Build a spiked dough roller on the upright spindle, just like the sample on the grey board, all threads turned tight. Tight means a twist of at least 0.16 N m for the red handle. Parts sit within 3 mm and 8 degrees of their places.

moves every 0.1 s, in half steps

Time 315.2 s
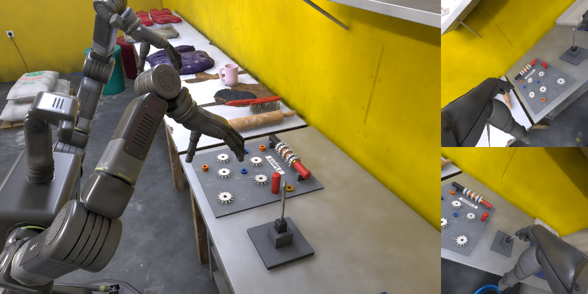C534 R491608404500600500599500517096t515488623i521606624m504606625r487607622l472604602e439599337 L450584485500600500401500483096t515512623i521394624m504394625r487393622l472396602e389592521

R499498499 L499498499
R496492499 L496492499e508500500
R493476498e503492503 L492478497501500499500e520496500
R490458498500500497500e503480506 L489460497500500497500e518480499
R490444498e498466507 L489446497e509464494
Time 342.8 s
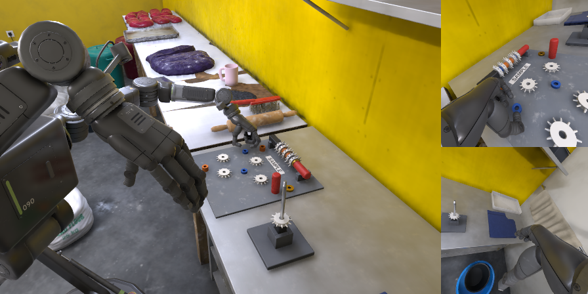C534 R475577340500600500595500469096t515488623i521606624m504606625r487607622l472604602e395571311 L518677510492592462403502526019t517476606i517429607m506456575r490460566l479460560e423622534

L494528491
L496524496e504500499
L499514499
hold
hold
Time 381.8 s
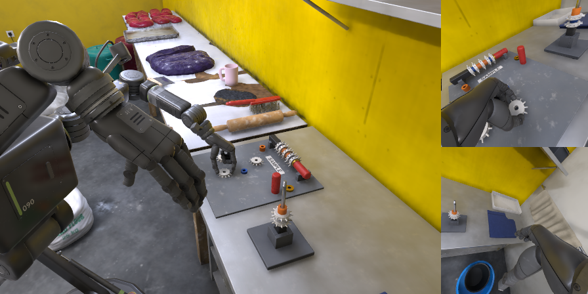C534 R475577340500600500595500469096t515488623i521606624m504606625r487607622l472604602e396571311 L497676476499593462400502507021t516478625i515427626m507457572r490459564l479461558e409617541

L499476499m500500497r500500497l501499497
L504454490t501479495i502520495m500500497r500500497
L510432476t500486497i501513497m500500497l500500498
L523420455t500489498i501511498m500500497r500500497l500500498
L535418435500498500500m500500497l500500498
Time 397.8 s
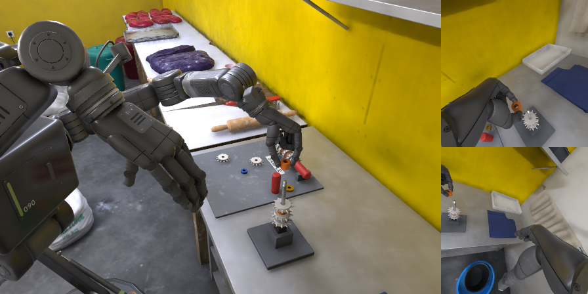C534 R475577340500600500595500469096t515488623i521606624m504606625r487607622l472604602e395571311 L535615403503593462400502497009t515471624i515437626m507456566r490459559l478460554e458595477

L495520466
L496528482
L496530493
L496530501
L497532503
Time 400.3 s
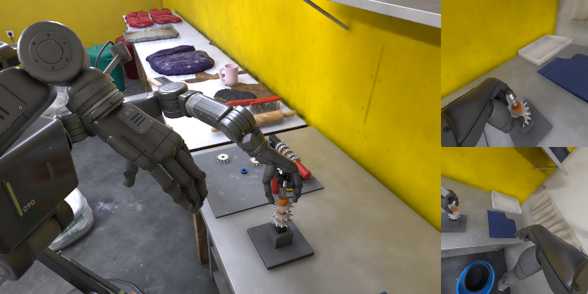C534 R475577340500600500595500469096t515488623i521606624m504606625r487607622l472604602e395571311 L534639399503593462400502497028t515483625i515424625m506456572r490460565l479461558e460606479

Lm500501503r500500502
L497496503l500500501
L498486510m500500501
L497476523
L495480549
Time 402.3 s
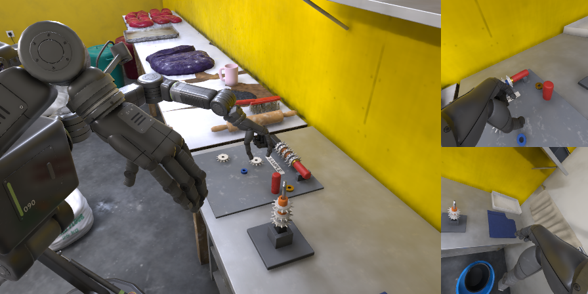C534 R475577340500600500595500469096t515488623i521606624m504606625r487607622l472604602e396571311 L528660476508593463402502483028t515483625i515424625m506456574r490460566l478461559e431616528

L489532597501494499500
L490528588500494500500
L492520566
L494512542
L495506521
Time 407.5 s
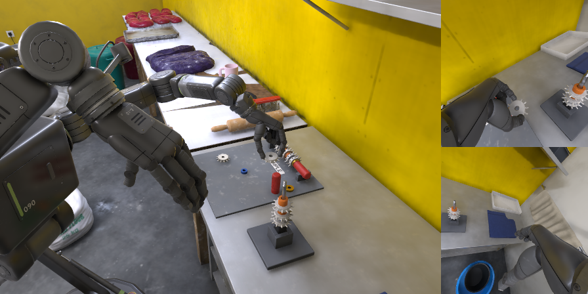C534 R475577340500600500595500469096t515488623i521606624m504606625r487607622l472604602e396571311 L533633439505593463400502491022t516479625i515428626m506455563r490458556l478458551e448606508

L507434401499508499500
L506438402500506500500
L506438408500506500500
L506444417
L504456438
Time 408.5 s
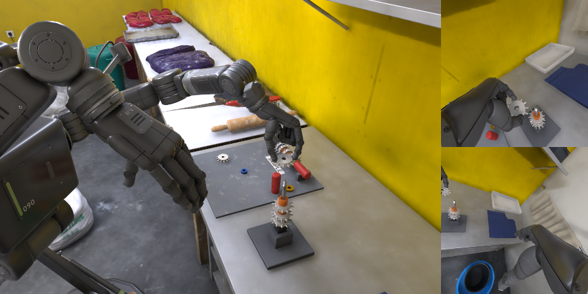C534 R475577340500600500595500469096t515488623i521606624m504606625r487607622l472604602e395571311 L535614410503593463400502496022t516479625i515428626m506455563r490458556l478458551e457596482

hold
L497498500500502500500
hold
L497498500
hold
L496498490
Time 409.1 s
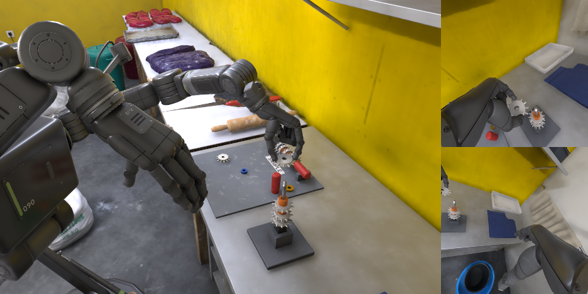C534 R475577340500600500595500469096t515488623i521606624m504606625r487607622l472604602e395571311 L535614410503593463400502497022t516479625i515428626m506455563r490458556l478458551e457596482

L495498474499500499500
Re503500503 L494498459497500500500e503492472
L492498449497500500500
L494502453497500500500
L495512466
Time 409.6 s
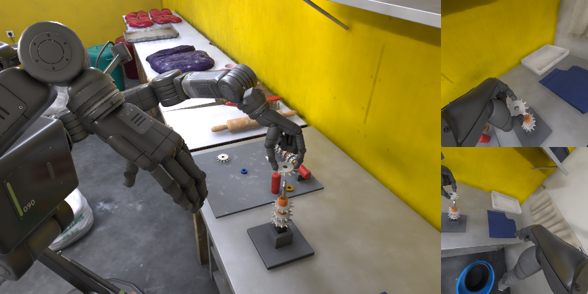C534 R475577340500600500595500469096t515488623i521606624m504606625r487607622l472604602e395571311 L534615401503592461400502497022t516479625i515428626m506455563r490458556l478458551e458595476

L496522482
L496526493
L497526500
L499528501
L497530500
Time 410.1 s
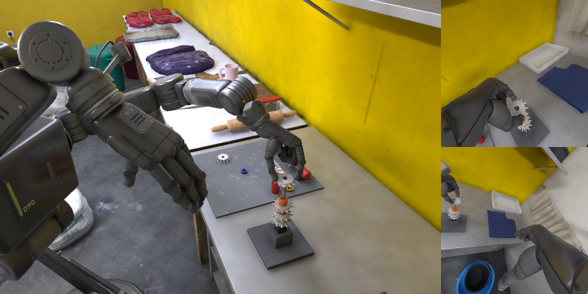C534 R475577340500600500595500469096t515488623i521606624m504606625r487607622l472604602e395571311 L534620398503592461400502497022t516479625i515428626m506455563r490458556l478458551e459598476

L497534500
L499538501
L499542501
L497538500e500516508
L497532500e500512506
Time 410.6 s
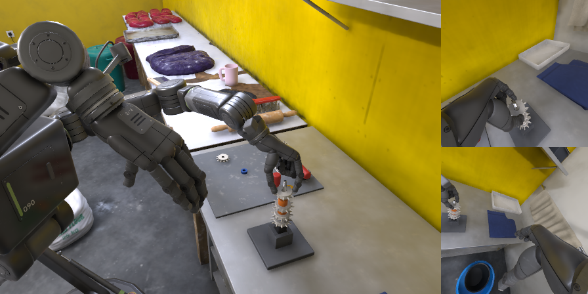C534 R475577340500600500595500469096t515488623i521606624m504606625r487607622l472604602e395571311 L534631398503592461400502497022t516479625i515428626m506455563r490458556l478458551e459603478

L497518500e500506503
hold
hold
Lr500499500
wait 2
Lt500492499i500506500
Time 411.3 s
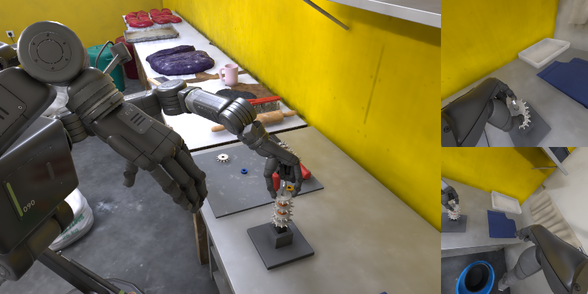C534 R475577340500600500595500469096t515488623i521606624m504606625r487607622l472604602e395571311 L534634398503592461400502497022t516479625i515428626m506455563r490457556l478458551e459603479

Lt499505502i499492502m500501503r500500501l500501501
Lt500517501i500475500m500501507r500502504
L497500500t499531499i500469498m500501509r501504505l501502505
Lt500524498i501480497m500501507r500501504
Lt500516497i501490497m500500505r500500503
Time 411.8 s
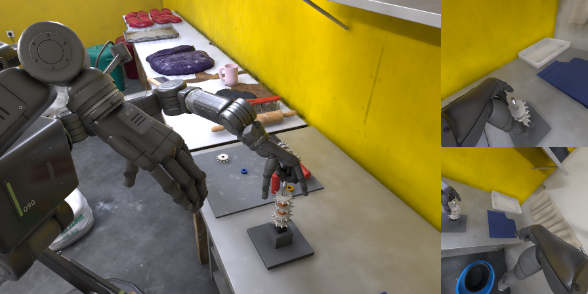C534 R475577340500600500595500469096t515488623i521606624m504606625r487607622l472604602e395571311 L534634398503592461400502497062t515505625i515399625m506457572r490460561l478460555e459603479

Lt500508498i500496499r500500502l500500502
Lm500499501r500500502
Li500499500r500500502l500500502
L499494501t500498501i500508502r500500503l501501503
L498484510t500492502i500511502
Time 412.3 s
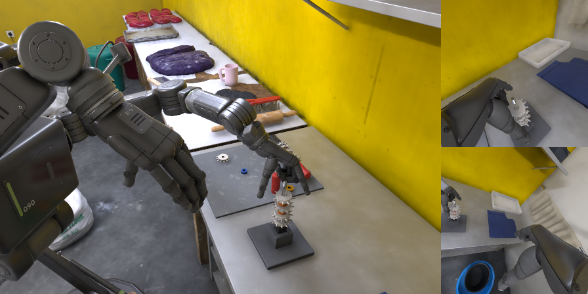C534 R475577340500600500595500469096t515488623i521606624m504606625r487607622l472604602e395571311 L534634398503592461400502497071t515512623i515397624m506456574r490460565l478461558e459603479

L497476523t500488501i500511501
L492482552t500487500i500511494
L487500579t500491500i500511490
L483524597i500511484
L477542600t500499497i501510488e469524591
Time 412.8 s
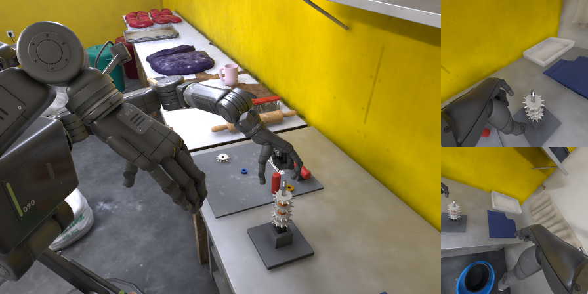C534 R475577340500600500595500469096t515488623i521606624m504606625r487607622l472604602e395571311 L533632410503592461400502497045t515496625i515417618m506456575r490460566l479461559e456605491

L474552600500502500500t500494492i501510493
L472556600t501489484i501503498
L472556600t501490485i501503500
L472554597t500491490i500503500
L472554597500502500500t500496499i500501500
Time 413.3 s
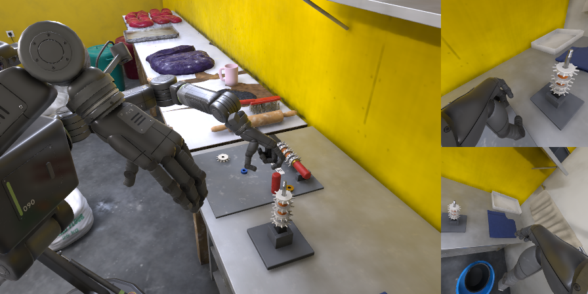C534 R475577340500600500595500469096t515488623i521606624m504606625r487607622l472604602e395571311 L527647437503592461400502498026t516483608i517428608m506456575r490460566l479461559e445612513

L472554597t500496499i501507498m500500498r500500499l500500499
L472554600t500499499i500501500m500501500r499500500l500499500
L473554599t500499498i500501500r499500500l500500501e444510554
L473552596501502501500t501493497i501505498m500500499r500500498l500500499
L473552596t501499500i500498500m500499500r501500500l500501500
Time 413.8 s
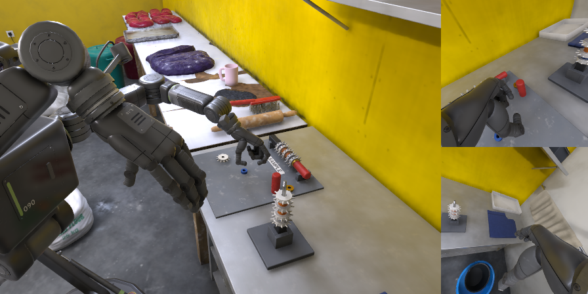C534 R475577340500600500595500469096t515488623i521606624m504606625r487607622l472604602e395571311 L520661462503592461400502499018t516478606i517432607m506457574r490460565l479461559e431616528

L473550593t500499501l500500501
L476546584t500501501m500500501r500500501l500500501
L481534563
L485522542
L493510521
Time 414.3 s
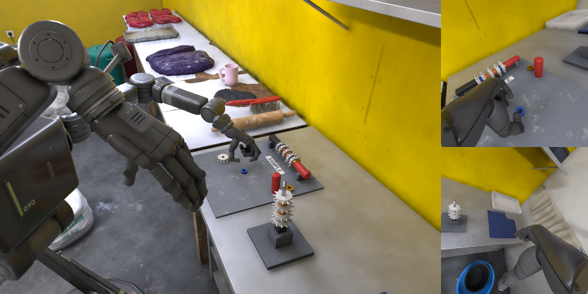C534 R475577340500600500595500469096t515488623i521606624m504606625r487607622l472604602e395571311 L516671480502592461400502500019t517477606i517429607m506456574r490460566l478461560e420618535

L497502508
hold
L497498500
hold
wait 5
L499494496
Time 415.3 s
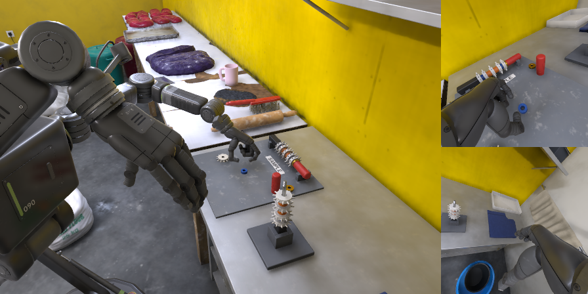C534 R475577340500600500595500469096t515488623i521606624m504606625r487607622l472604602e395571311 L515673482502592461400502500019t517477606i517429607m506456574r490460566l478461560e420618536

hold
L499496499
hold
hold
L496508487
L496520476
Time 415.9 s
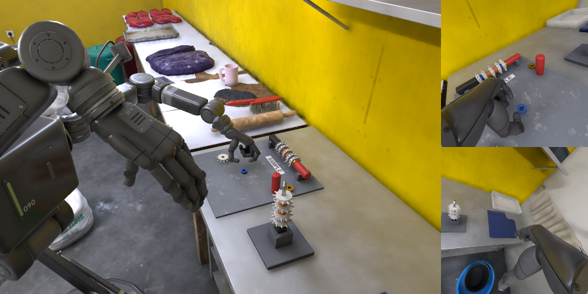C534 R475577340500600500595500469096t515488623i521606624m504606625r487607622l472604602e395571311 L515674480502592461400502500019t517477606i517429607m506456574r490460566l478461560e420618536

L496528473500502500500
L499530482
L497528491
L497526497
L496514499
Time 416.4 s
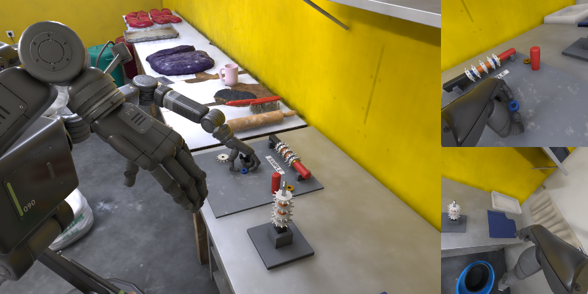C534 R475577340500600500595500469096t515488623i521606624m504606625r487607622l472604602e395571311 L515681477501592461400502500019t517477606i517429607m506456574r490460566l478461560e422620534

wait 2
L499498499
hold
Lt500495500i500505500
hold
Li500505500
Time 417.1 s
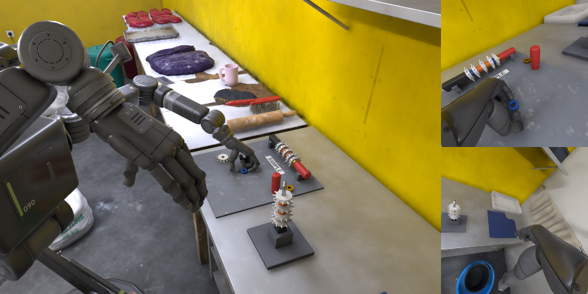C534 R475577340500600500595500469096t515488623i521606624m504606625r487607622l472604602e395571311 L515681477501592461400502500014t517473606i517433608m506457574r490460566l478461560e423620534

Lt500498500i500505500
Li500505500
Lt500498500i500505500
Lt500500499i500501499
Lt500498498i500502498m500500497r500500497l501500497
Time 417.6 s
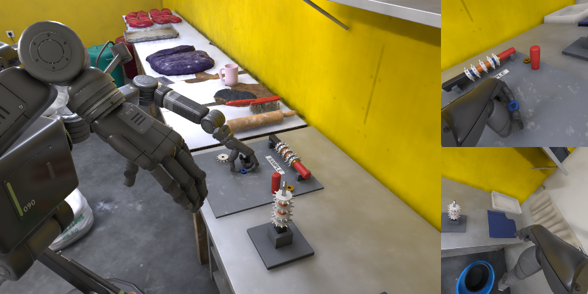C534 R475577340500600500595500469096t515488623i521606624m504606625r487607622l472604602e395571311 L515681477502592461400502500011t517473607i518437608m506457574r490460566l478461560e423620534

L497490500
L497474500t501496499i501504499m500500497r500500497
L500450489t500498500i500503499m500500497r500500497l501500497
L505432473t500499500m500500497
L512422449m500500497r500499498l500499499
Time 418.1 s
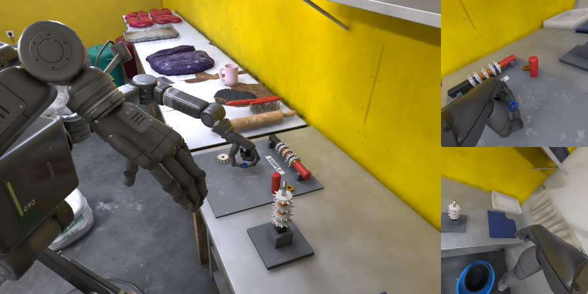C534 R475577340500600500595500469096t515488623i521606624m504606625r487607622l472604602e395571311 L516672474502592461400502500009t518471606i518437608m506456569r490460561l479461555e423619534

L518424427e539486474
L523426408501498499500l500499500e553482463
L524426404e557480456
L523430406e562482449
L524426404e559476443
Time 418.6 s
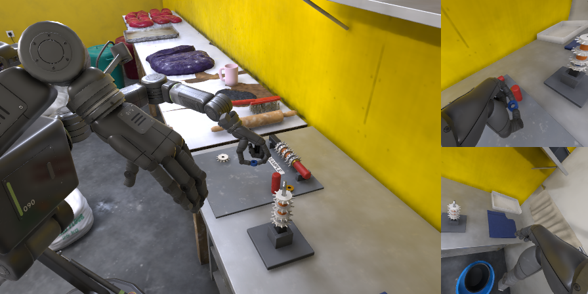C534 R475577340500600500595500469096t515488623i521606624m504606625r487607622l472604602e395571311 L522654452502592461400502499009t518471606i518437608m506456567r490459560l479460555e435615525

L523428406500498500500
L524424404
L521430404
L523428403
L524428404
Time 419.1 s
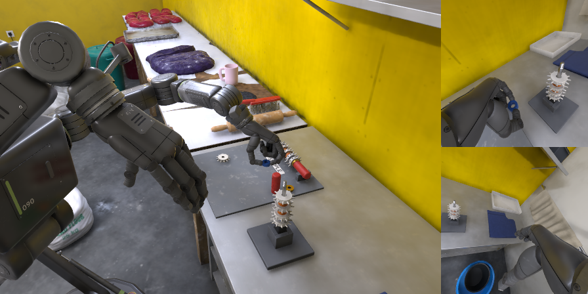C534 R475577340500600500595500469096t515488623i521606624m504606625r487607622l472604602e395570311 L528637429502592461400502498009t518471606i518437608m506456567r490459560l479460555e449609508

L524426404499498499500e542458412
L521428407
L520432414
L517442428
L511458448
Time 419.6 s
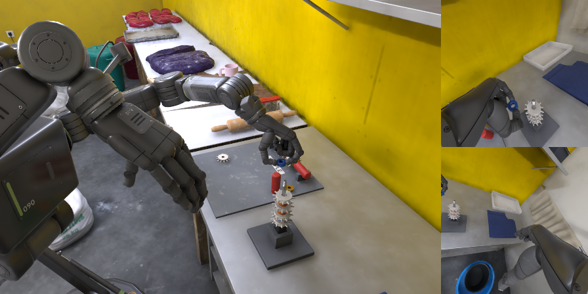C534 R475577340500600500595500469096t515488623i521606624m504606625r487607622l472604602e395570311 L534622408503592461400502498009t518471606i518437608m506456567r490459560l479460555e457599486

L506476469
L503486486
hold
hold
hold
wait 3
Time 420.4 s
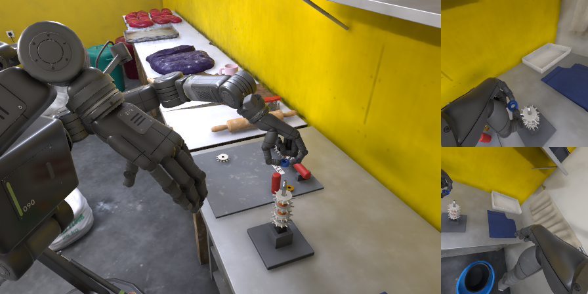C534 R475577340500600500595500469096t515488623i521606624m504606625r487607622l472604602e395570311 L535620405503592461400503498009t518471606i518437608m506456567r490459560l479460555e458598481

hold
hold
L495498477
L494500459
L492510452
L495520463
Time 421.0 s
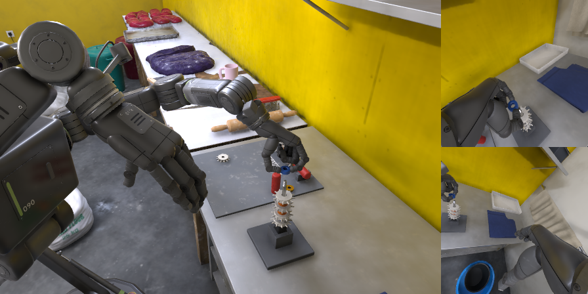C534 R475577340500600500595500469096t515488623i521606624m504606625r487607622l472604602e395570311 L534621398503592461400503498009t518471606i518437608m506456567r490459560l479460555e459598477

L496528482
L497530494
L497532503e501510507
L499532501
L499536501
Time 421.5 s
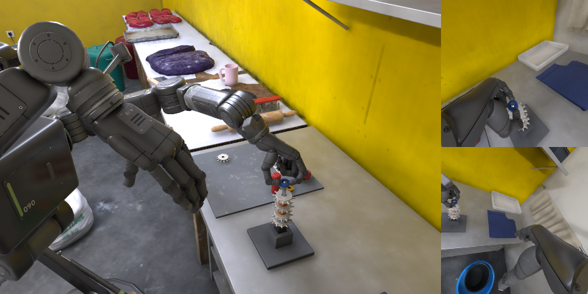C534 R475577340500600500595500469096t515488623i521606624m504606625r487607622l472604602e395571311 L534629397503592461400503498009t518471606i518437608m506456567r490459560l479460555e459601477

L497538500
L496538501
L497528500
L497514500
L497504500
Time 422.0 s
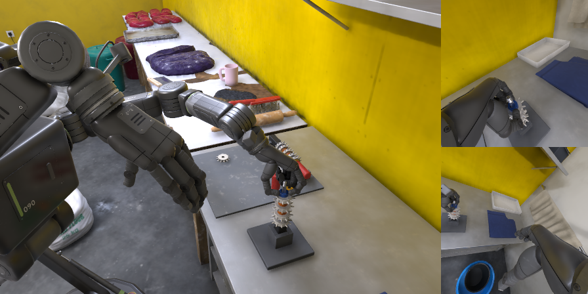C534 R475577340500600500595500469096t515488623i521606624m504606625r487607622l472604602e395571311 L534637397503592461400503498009t518471606i518437608m506456567r490459560l479460555e460605478

hold
hold
Lt499500501i500502501m500500501
Lt500506509i498493511m500500502r500500501
Lt498519516i496476517m500500504r500500502l500500501
Lt498531516i497464514m500500505l500500502
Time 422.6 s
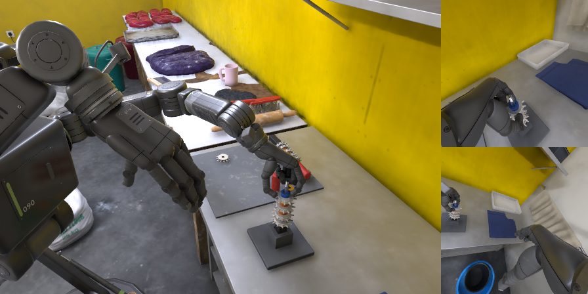C534 R474576340500600500595500469096t515488623i521606624m504606625r487607622l472604602e395571311 L534634397505592460400504498028t517484620i515426622m506457570r490459561l479460555e460604478

Lt500530508i498466507m500500505r500500502l500501504
Lt500521500i501482499r500500502
Lt499511498i501492498r500500502
Lr500500502
Lr500500502
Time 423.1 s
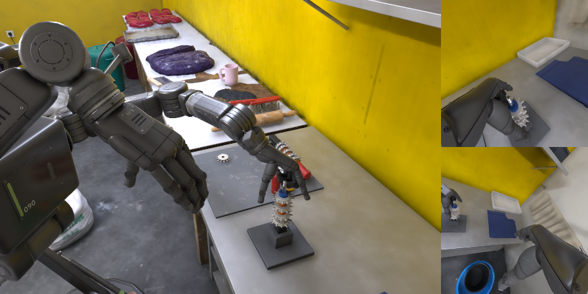C534 R475577340500600500595500469096t515488623i521606624m504606625r487607622l472604602e395571311 L534637397503592461400503498071t515512623i515395624m506457574r490459565l478461559e460605478

hold
hold
hold
L498488510t500489502i500505502
L495476524t500483502i500511502
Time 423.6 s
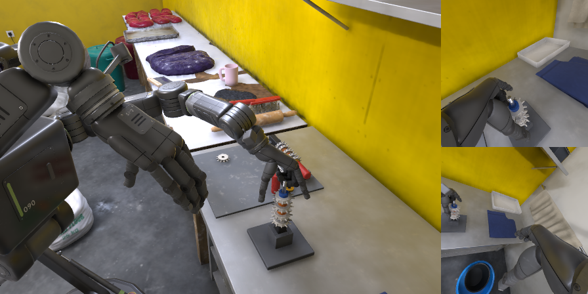C534 R475577340500600500595500469096t515488623i521606624m504606625r487607622l472604602e395571311 L534636397503592461400502498069t515510623i515396624m506457574r490459566l478461559e460605478

L491478554t500485501i500511501
L485492579t500489500i500512500
L476512599500502500500t500490500i500510500e475508589
L467526604500504500500t500494500i500511500
L460534603501504501500t500495500i500511500
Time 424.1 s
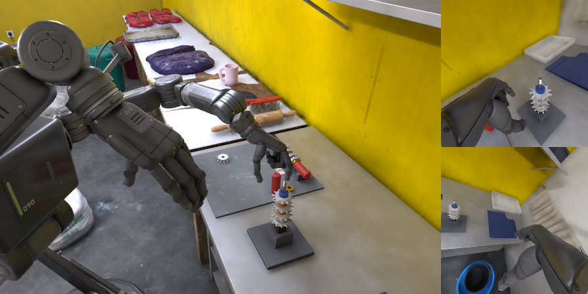C534 R475577340500600500595500469096t515488623i521606624m504606625r487607622l472604602e395570311 L529637419503592461400503499037t515488625i515417626m506457574r490459566l479461559e454606496

L457536603501506501500t500497500i500504500
L459532601i500504500
L459534601500506500500t500498500
L459532601501506501500t500497500
L459534601501506501500t500494499i500507499m500500499
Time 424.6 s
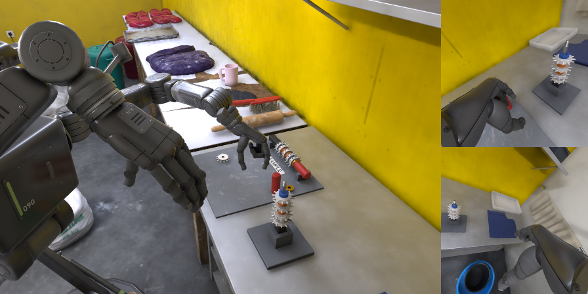C534 R475577340500600500595500469096t515488623i521606624m504606625r487607622l472604602e395571311 L519646445501592461400503504029t515484625i515423626m506457574r490459566l479461559e441612519

L460534603501506501500t500499500i500501500m500499500
L459534601500506500500t500499500m499500500
L459532601500506500500t500501500i500497500m500500501
L459532601500506500500
L459534601501506501500
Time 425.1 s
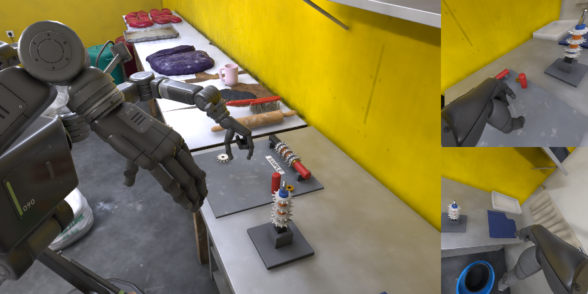C534 R475577340500600500595500469096t515488623i521606624m504606625r487607622l472604602e395571311 L510655470499592462400503508028t515483624i515424625m506456575r490459566l479461559e422616534

L459534601503506500500
L459534601
L459534601500504500500
L462532598500506500500
L466526586500506500500e452500516
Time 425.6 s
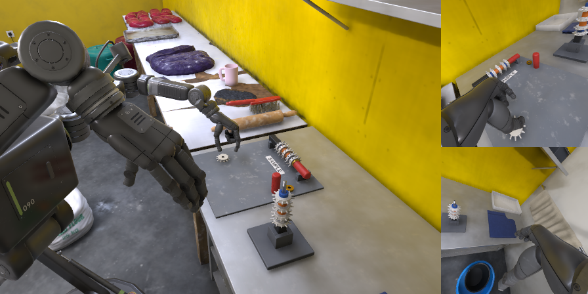C534 R475577340500600500595500469096t515488623i521606624m504606625r487607622l472604602e395571311 L500664496498593462401503513028t515483624i515423625m506456575r490459566l479461559e405616542

L472520566e464502512
L481512544e477504508
L490506521e489502503
L494502508
hold
